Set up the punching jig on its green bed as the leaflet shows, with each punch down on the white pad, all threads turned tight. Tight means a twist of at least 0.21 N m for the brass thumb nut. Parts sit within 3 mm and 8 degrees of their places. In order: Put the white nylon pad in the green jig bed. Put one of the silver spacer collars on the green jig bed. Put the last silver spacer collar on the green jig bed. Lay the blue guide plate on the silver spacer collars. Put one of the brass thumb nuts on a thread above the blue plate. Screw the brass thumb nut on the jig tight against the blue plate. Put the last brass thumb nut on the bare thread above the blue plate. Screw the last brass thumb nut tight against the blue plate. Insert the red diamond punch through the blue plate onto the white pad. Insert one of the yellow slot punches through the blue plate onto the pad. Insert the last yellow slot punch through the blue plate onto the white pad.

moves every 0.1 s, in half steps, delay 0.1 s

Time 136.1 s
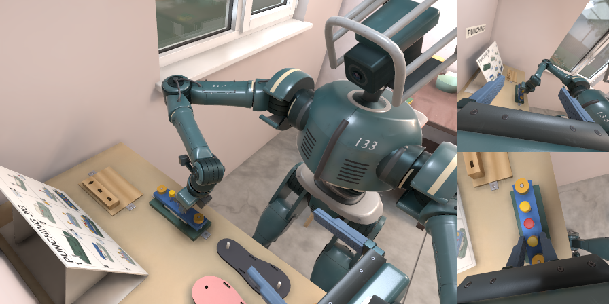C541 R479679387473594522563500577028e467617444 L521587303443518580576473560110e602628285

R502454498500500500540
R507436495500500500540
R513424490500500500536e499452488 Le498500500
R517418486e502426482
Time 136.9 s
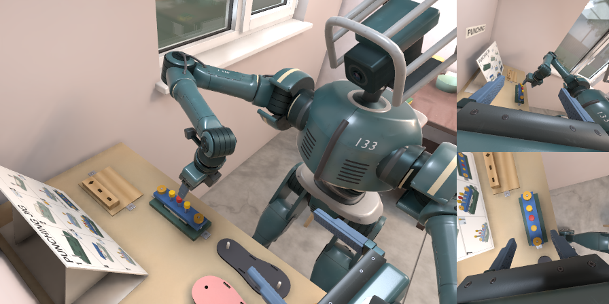C541 R483654383472594522563500577069e468597440 L521587303443518580576473560110e601628285

R506480495e506478495
hold
hold
hold
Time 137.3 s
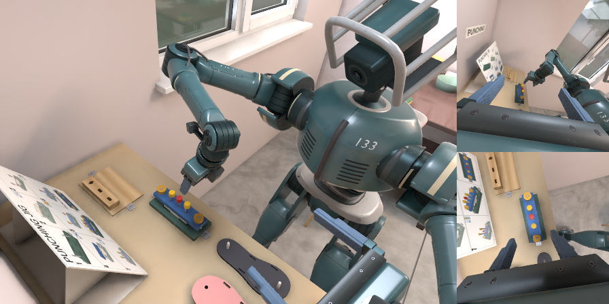C541 R484648382473594522563500577069e469590439 L521587303443518580576473560110e601628285

hold
hold
hold
hold
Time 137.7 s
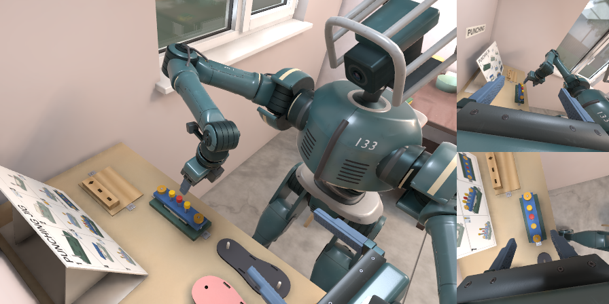C541 R484648382473594522563500577069e469590439 L521587303443518580576473560110e601628285

hold
hold
hold
hold
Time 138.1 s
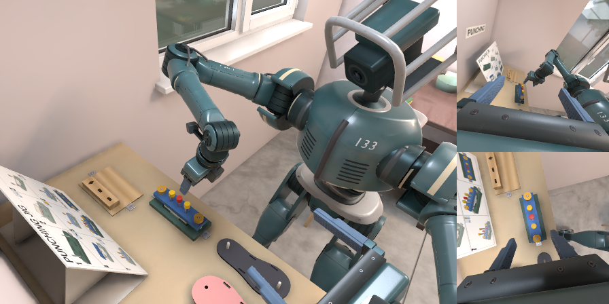C541 R484648382473594522563500577069e469591439 L521587303443518580576473560110e601628285

done
